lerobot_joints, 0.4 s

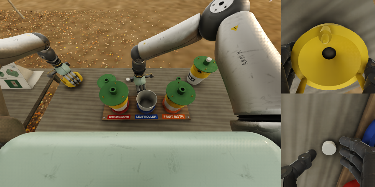R joints 106 0 -129 91 -51 15 -15, 508 11 39, 0 0 -100, -96 -27 0, 45, tips 0 -32 145, 23 30 147, 0 30 147, -23 30 147. L joints 97 48 -128 54 -65 23 -29, 593 542 39, 0 -1 -100, 62 79 0, 126, tips 0 79 143, 23 -64 147, 0 -68 147, -23 -64 147. Torso joints 698. Base. Head 0 60. Camera 123 3 627, 50 0 -87, 0 -100 0
{"right_j1.pos": 106.1, "right_j2.pos": 0.2, "right_j3.pos": -128.6, "right_j4.pos": 91.3, "right_j5.pos": -50.9, "right_j6.pos": 15.1, "right_j7.pos": -15.0, "right_grip.pos": 35, "right_thumb_x.pos": 0.0, "right_thumb_y.pos": -31.9, "right_thumb_z.pos": 145.2, "right_index_x.pos": 23.0, "right_index_y.pos": 30.1, "right_index_z.pos": 146.7, "right_middle_x.pos": 0.0, "right_middle_y.pos": 30.3, "right_middle_z.pos": 146.8, "right_ring_x.pos": -23.0, "right_ring_y.pos": 30.5, "right_ring_z.pos": 146.5, "left_j1.pos": 96.9, "left_j2.pos": 48.2, "left_j3.pos": -127.8, "left_j4.pos": 53.7, "left_j5.pos": -65.1, "left_j6.pos": 22.7, "left_j7.pos": -29.0, "left_grip.pos": 100, "left_thumb_x.pos": 0.0, "left_thumb_y.pos": 78.8, "left_thumb_z.pos": 143.4, "left_index_x.pos": 23.0, "left_index_y.pos": -64.0, "left_index_z.pos": 146.7, "left_middle_x.pos": 0.0, "left_middle_y.pos": -67.9, "left_middle_z.pos": 147.0, "left_ring_x.pos": -23.0, "left_ring_y.pos": -63.9, "left_ring_z.pos": 147.1, "t1.pos": 697.7, "forward.pos": 0.0, "left.pos": 0.0, "turn_left.pos": 0.0, "pan.pos": -0.1, "tilt.pos": 60.1}

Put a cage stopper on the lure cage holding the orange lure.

{"right_j1.pos": 104.0, "right_j2.pos": 0.0, "right_j3.pos": -128.8, "right_j4.pos": 90.1, "right_j5.pos": -50.8, "right_j6.pos": 13.6, "right_j7.pos": -15.7, "right_grip.pos": 8, "right_thumb_x.pos": 0.0, "right_thumb_y.pos": -14.2, "right_thumb_z.pos": 145.2, "right_index_x.pos": 23.0, "right_index_y.pos": 13.1, "right_index_z.pos": 146.7, "right_middle_x.pos": 0.0, "right_middle_y.pos": 13.2, "right_middle_z.pos": 146.9, "right_ring_x.pos": -23.0, "right_ring_y.pos": 12.9, "right_ring_z.pos": 146.5, "left_j1.pos": 102.1, "left_j2.pos": 46.4, "left_j3.pos": -127.6, "left_j4.pos": 55.8, "left_j5.pos": -70.1, "left_j6.pos": 22.5, "left_j7.pos": -29.9, "left_grip.pos": 90, "left_thumb_x.pos": 0.0, "left_thumb_y.pos": 69.7, "left_thumb_z.pos": 147.4, "left_index_x.pos": 23.0, "left_index_y.pos": -57.2, "left_index_z.pos": 148.6, "left_middle_x.pos": 0.0, "left_middle_y.pos": -61.7, "left_middle_z.pos": 148.2, "left_ring_x.pos": -23.0, "left_ring_y.pos": -57.7, "left_ring_z.pos": 148.7, "t1.pos": 695.3, "forward.pos": 0.1, "left.pos": 0.0, "turn_left.pos": 0.0, "pan.pos": -0.1, "tilt.pos": 60.1}
